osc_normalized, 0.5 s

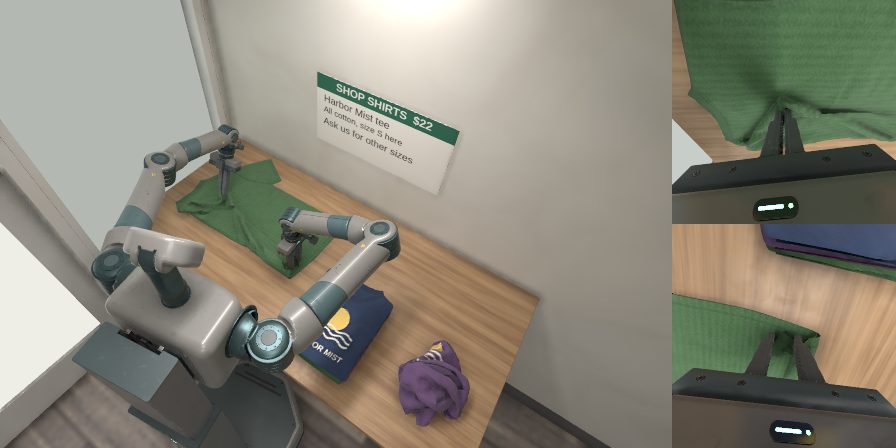R 509 -52 30, 0 0 -100, -99 14 0, 36. L 680 395 51, -42 1 -91, -1 -100 0, 5. Base. Camera -210 -503 1319, 58 23 -78, 42 -91 4

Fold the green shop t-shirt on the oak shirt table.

[0.003, -0.003, -0.037, 0.000, 0.000, 0.000, 0.44, 0.000, 0.000, 0.000, 0.000, 0.000, 0.000, 1.00, 0.000, 0.000, 0.000]
